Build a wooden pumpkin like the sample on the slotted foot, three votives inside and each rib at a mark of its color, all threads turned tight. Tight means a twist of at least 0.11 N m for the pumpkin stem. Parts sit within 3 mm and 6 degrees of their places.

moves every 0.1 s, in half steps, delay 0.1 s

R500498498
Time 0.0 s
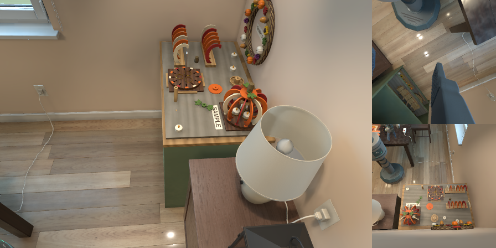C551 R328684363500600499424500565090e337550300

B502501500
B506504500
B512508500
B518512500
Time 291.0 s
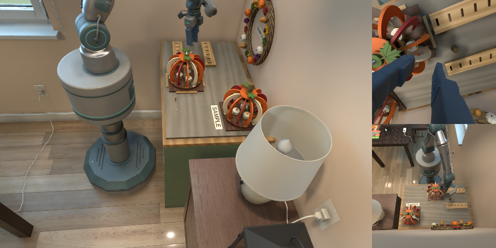C551 R517688545508600499544497590035e448557511

R515588573499420506500
R515590567499426508500
R512588559501434506500
R511586549500444504500
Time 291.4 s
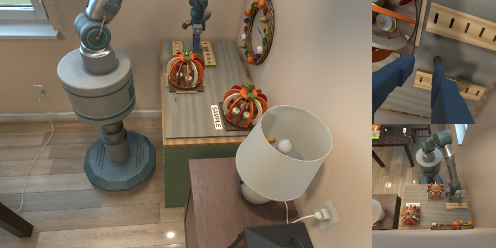C551 R521707560502600499487501599035e463571524

R505570530502464502500
R501552514502484502500
R500524502502496500500
hold
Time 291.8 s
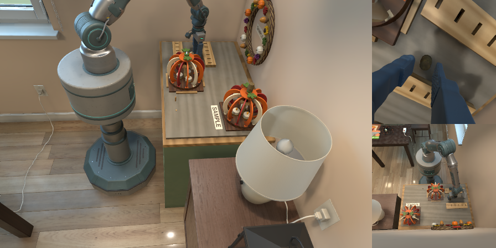C551 R522721566500600499465500594035e470583532

hold
R498498498
hold
hold
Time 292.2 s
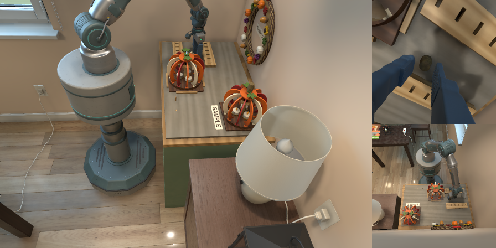C551 R522721566500600500465500594035e471584532

R498496496
hold
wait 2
R502502496
R504508496
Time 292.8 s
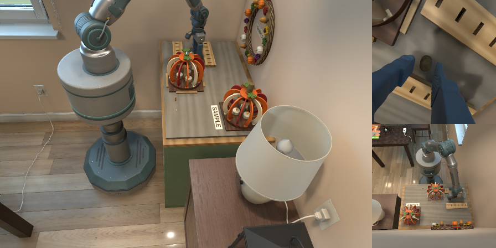C551 R522721566500600500465500594035e471584532

R504516498
R500522498
R498528498
R500532498
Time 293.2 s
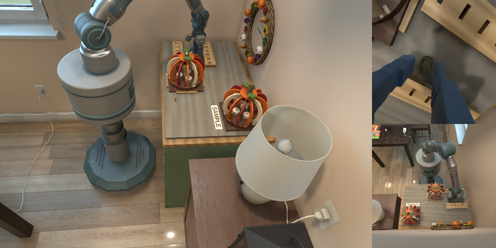C551 R523725566500600500465500594035e473586533

R500528498
R498520498
R498510496
R498504496
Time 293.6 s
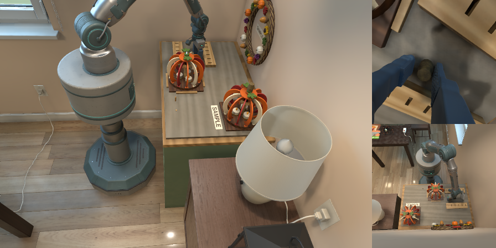C551 R523731566500600500465500594035e475590534

R500500496
R500498496500500500464
hold
hold
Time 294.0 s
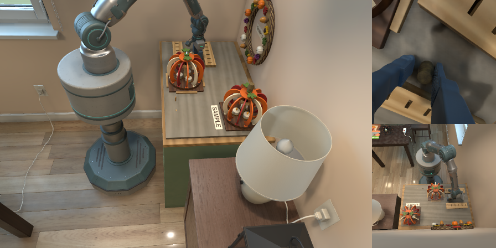C551 R523732566500600500465500594035e476591534

hold
hold
hold
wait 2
R497470494500496500500
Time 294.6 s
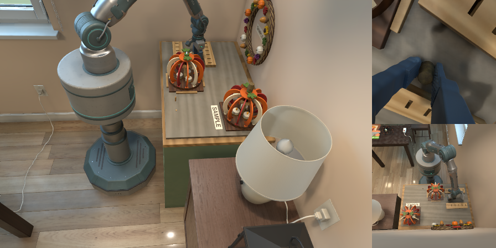C551 R523732566500600500465500594025e476591534

R495440486500488500500
R487414469500472500500
R481402454500456502500
R478398442500444502500
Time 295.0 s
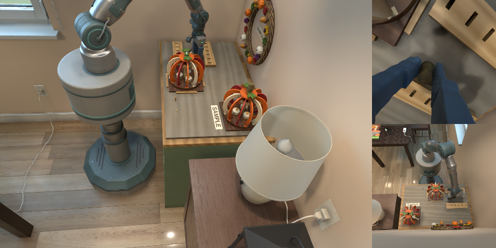C551 R522721563500600500455500589025e471583530

R475400436500436502500
R473404430498430500500
R473408428498426500500
R470412425498422502500
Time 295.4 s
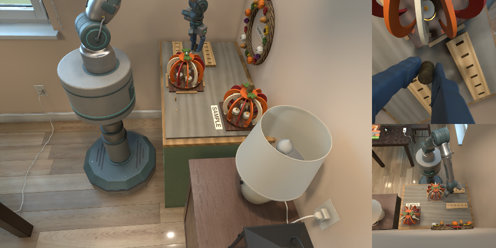C551 R517700550500600501420500560025e460567518

R470414421498420502500
R469418417498416500500
R467422415498414500500
R465434415496414502500
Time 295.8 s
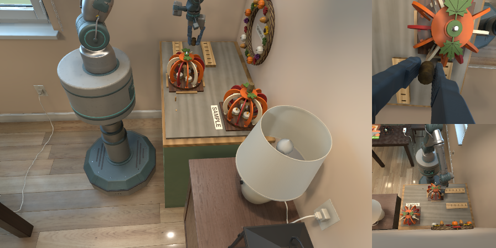C551 R511682533500600502400500504025e446555505

R468452419496418502500
R478488438498438500500
R486522461498460500500
R492544483498480500500
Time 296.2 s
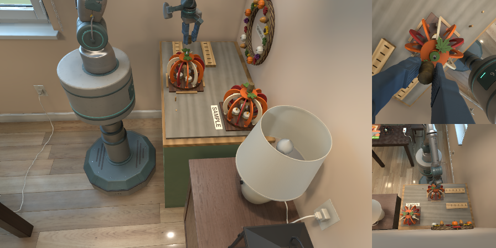C551 R505673517500600501414500449025e434549496

R497544494
R498526498
R496506498500500500500
R496498498
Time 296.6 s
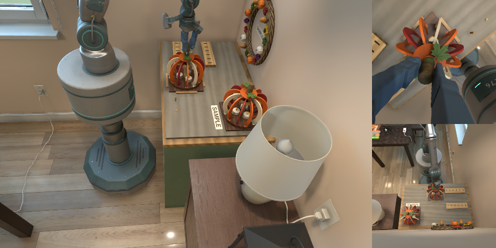C551 R505682515499600500419499442025e439551497

hold
hold
R500502500500500502500
R498506500502500504500
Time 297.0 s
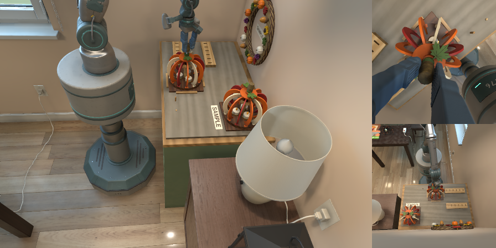C551 R504682515499600500419499442025e439551497

R498508500
R498506498
R498506498
R498508500
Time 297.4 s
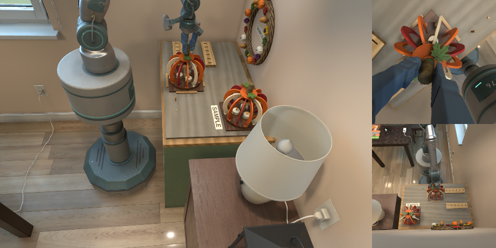C551 R504683515497600501419498442025e441552497

R498510500
R498508498
hold
R498498498
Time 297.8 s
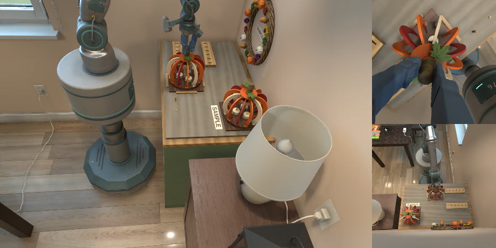C551 R504685515497600502419499442025e443552498

hold
hold
hold
hold
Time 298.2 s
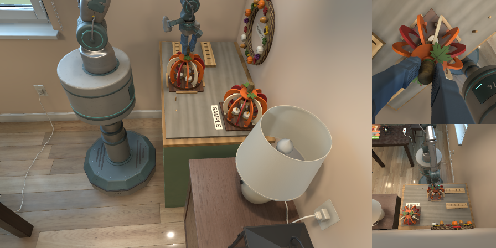C551 R504685515497600502419499442025e442552498

hold
R496498500500526500500
R496498504500556500500
R495498507500582500500
R497498508500598500500
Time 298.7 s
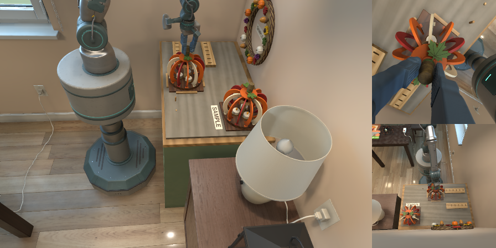C551 R504685516498600502406498466025e442552498

R499498510502606500500
R501498510502608500500
R503498510502608500500
R505498508502606498500
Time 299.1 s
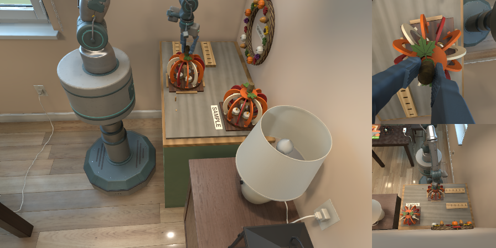C551 R504685518499600502410498543025e442552499

R507498505502606498500
R507498505500608498500
R508498503500608500500
R508498501502608498500
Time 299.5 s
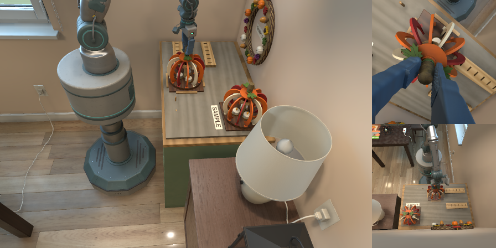C551 R506685520501600501468499595025e442552499

R508498497502608498500
R508498495500608498500
R507498493500608500500
R507498493502608500500
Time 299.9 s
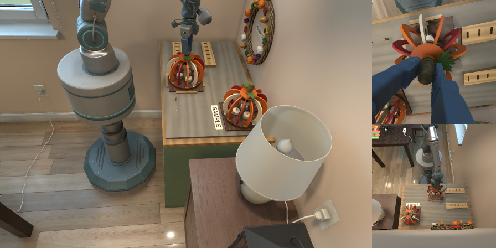C551 R508685519502600499546500589025e443553500

R505498491500606498500
R503498490500606498500
R501498488500608498500
R499498488500604498500
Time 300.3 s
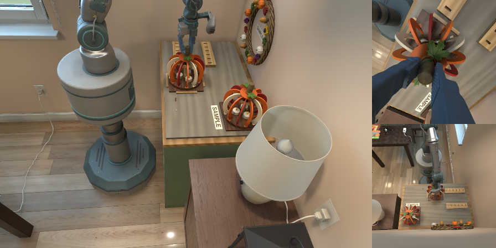C551 R510685518501600498596500529025e445554500

R497498490500578500500
R497498494500550500500
R496498496500538498500
R496498496500536498500
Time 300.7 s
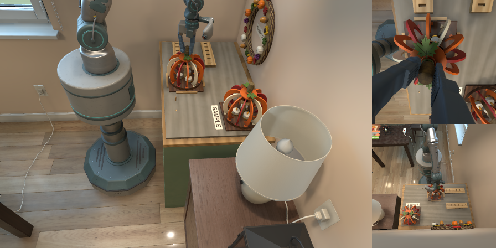C551 R510685516500600497597500477025e445554500

R496498496500536500500
R496498496500540500500
R493498495500564500500
R491498493500588500500
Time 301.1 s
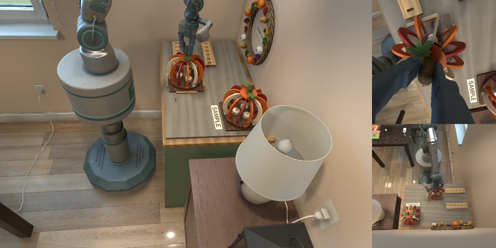C551 R510685515499600497585499448025e445554499

R491498493500586500500
R491498495500570500500
R494498499500540500500
hold
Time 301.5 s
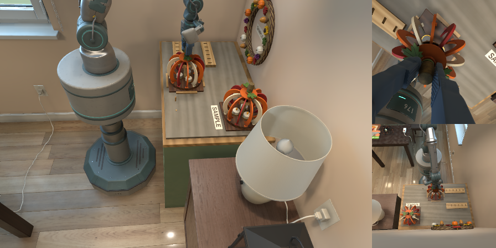C551 R508685514498600498543499410025e445554499

R498498500
hold
R498498500500500500512
hold
hold
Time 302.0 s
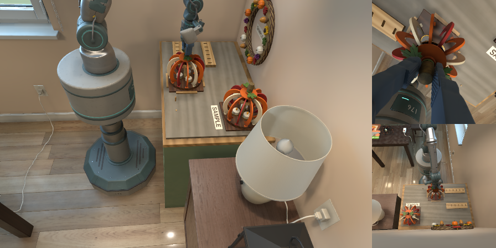C551 R508685514498600498542499409026e445554498

hold
R498498500500494500500
R502498500500472500500
R508498499502444498500
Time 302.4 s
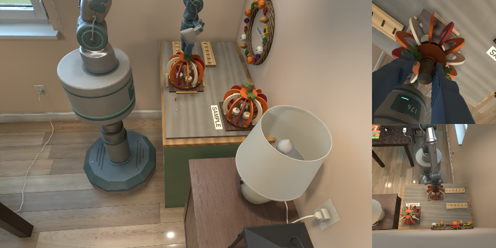C551 R508685514497600498543499410037e445554498

R510496503502418498500
R507496507502400500500
R503496512502390500500
R501498514502388500500
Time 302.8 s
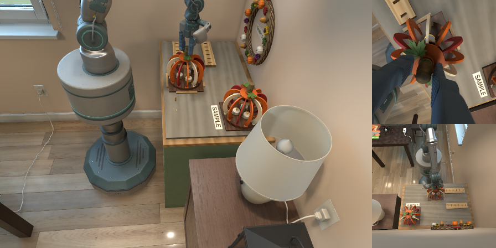C551 R510685515499600499585500447037e446554499

R499498514502388500500
R497498514502390500500
R493498513502390500500
R491496513500390500500
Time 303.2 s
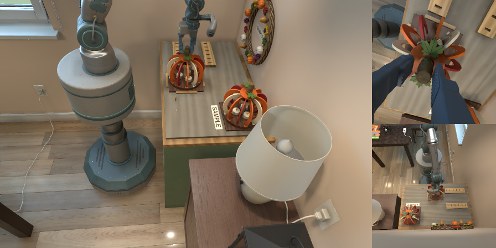C551 R511685518499600500596501527037e446554500

R489496511500390500500
R487498507500390500500
R484498504502388500500
R482498502502388500500
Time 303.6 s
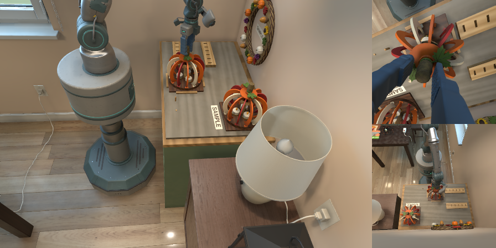C551 R509685520500600499546501589037e445554501

R482498500500390500500
R484498498500390500500
R485498493500390502500
R487496489500390502500
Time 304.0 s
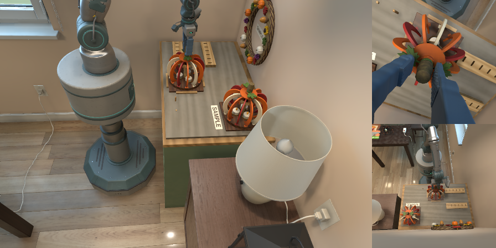C551 R506685521500600500465500594037e443553500

R487496487500390500500
R489498487500388500500
R492498485498388500500
R496498484498390500500
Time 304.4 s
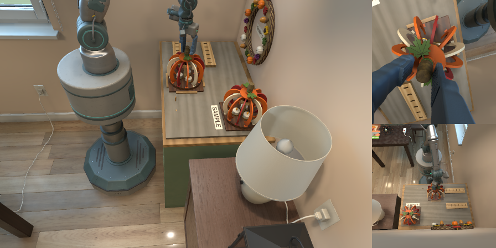C551 R503685518500600500407500537037e441552499

R500498484500390502500
R502498484500390502500
R505498485500390500500
R507498487498388500500
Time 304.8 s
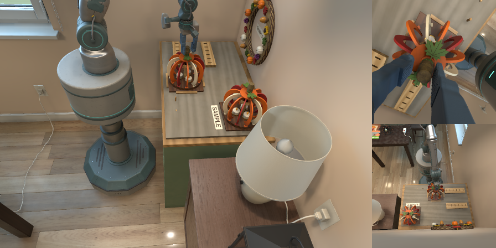C551 R504685515499600500410500457037e441552498

R509498489498388500500
R511498493500392500500
R510498497500408500500
R506498501500430498463
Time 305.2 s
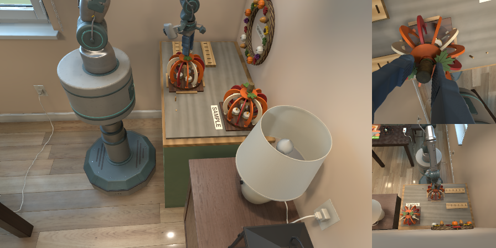C551 R506685513499600500470500405037e442552497

R502498504500460498500
R500498504
hold
R500498502500500500500
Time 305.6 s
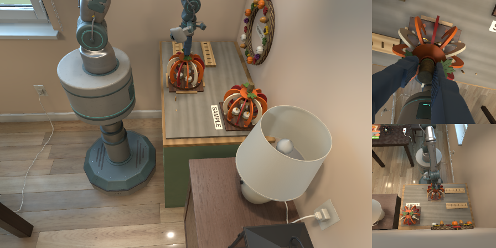C551 R507685513499600500504500400026e443553498

hold
hold
hold
hold
R496498500500528500500
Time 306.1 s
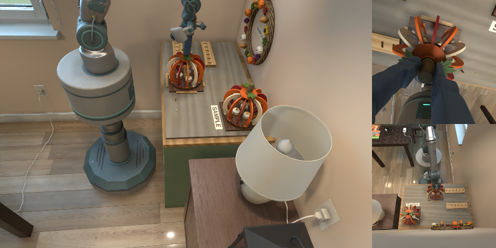C551 R507685514499600500504500400026e443553498

R494498501502560500500
R490498503502586500500
R490498505502602500500
R491498507502610500500
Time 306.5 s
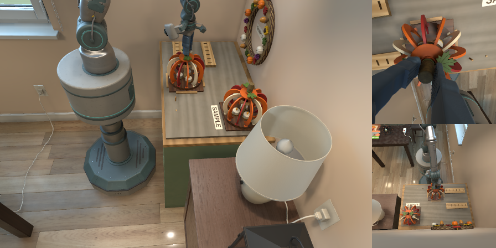C551 R505685514499600500458499409026e443552498

R493498509502612500500
R493498511502612500500
R495498511502614500500
R497498510502614498500
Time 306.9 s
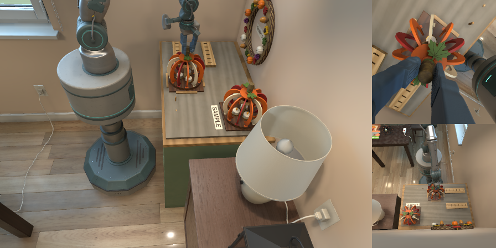C551 R504685516499600500405499469026e442552498

R499498510502612498500
R501498510502610498500
R503498508502610498500
R505498506502610498500
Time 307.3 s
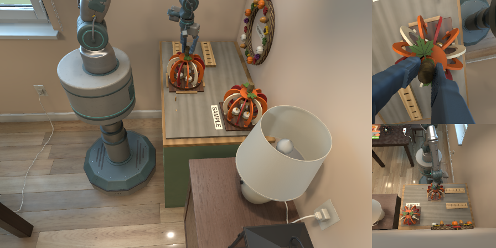C551 R504685518499600500413499550026e442552499

R507498505502610498500
R506498503502610498500
R508498501500612498500
R508498497500612500500
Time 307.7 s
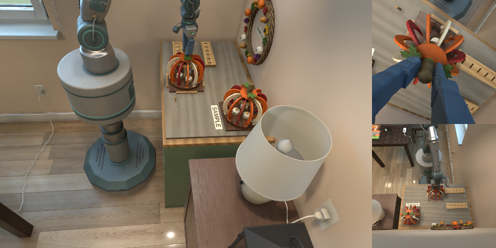C551 R507685520500600501478499597026e443553500

R508498497502606500500
R504498496500580500500
R500498496500552500500
R498498496500538500500
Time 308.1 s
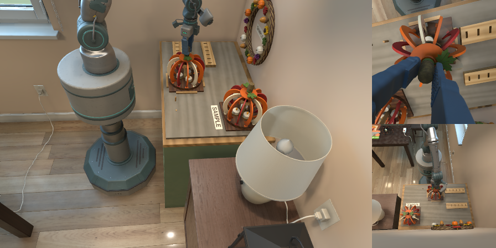C551 R509686519500600500544500590026e444553500

R500498496500536500500
R500498496500536500500
R500498496500542500500
R499498494500568500500
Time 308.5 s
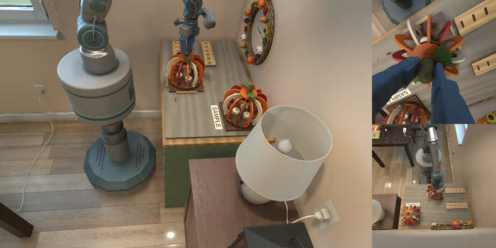C551 R509686519500600500567500575026e445554500

R501498492500594500500
R499498490500608500500
R499498488500610500500
R495498488500610500500
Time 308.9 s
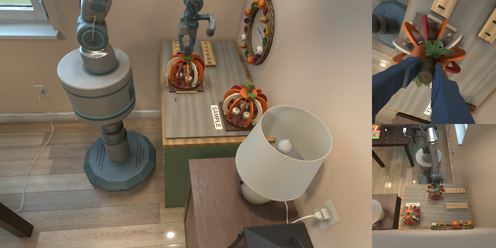C551 R510686517500600500599500514026e445554499

R493498489500610500500
R491498491500612500500
R491498491500608500500
R491498495500592500500
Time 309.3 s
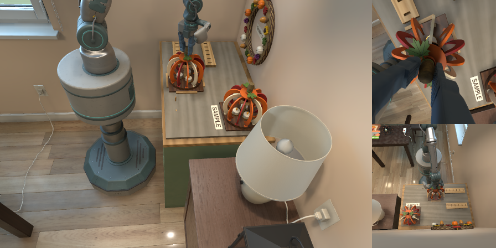C551 R509686515500600500577499437025e445553498

R492498497500570500500
R494498499500540502500
hold
R498498500502502500500
